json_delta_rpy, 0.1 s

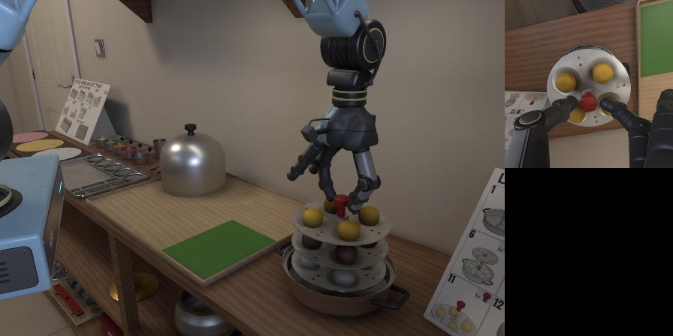R 672 -13 1022, 0 0 -100, -15 99 0, 40, tips 0 -33 176, 30 122 159, 0 30 178, -30 124 157. Camera 260 -597 1328, 34 88 -34, 93 -37 -1

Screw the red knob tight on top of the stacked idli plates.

{"arm": {"position": {"x": 0.2, "y": -0.1, "z": -0.4}, "rotation": {"roll": -0.1, "pitch": 0.0, "yaw": 10.6}}}
